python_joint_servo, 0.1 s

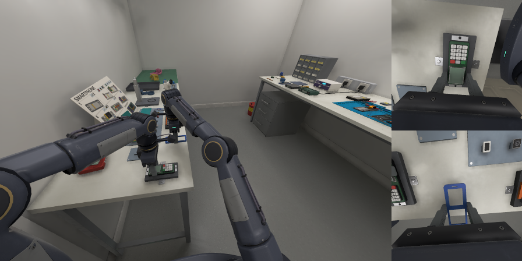R joints -23 63 19 23 -35 105 -61, 608 -4 58, 0 0 -100, 100 -2 0, 47. L joints -24 23 2 88 -20 78 -59, 444 95 40, 0 0 -100, -100 3 0, 46. Torso joints 286. Base. Camera 60 -15 496, 80 -14 -59, -17 -98 0
right.servo_j([-0.405, 1.103, 0.326, 0.393, -0.603, 1.832, -1.073])
right.gripper.move(0.047)
left.servo_j([-0.422, 0.408, 0.042, 1.543, -0.342, 1.364, -1.036])
left.gripper.move(0.046)
torso.move(0.286)
base.move(0.000, 0.000, 0.000)

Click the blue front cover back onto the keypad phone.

right.gripper.move(0.037)
left.servo_j([-0.425, 0.390, 0.047, 1.490, -0.337, 1.433, -1.052])
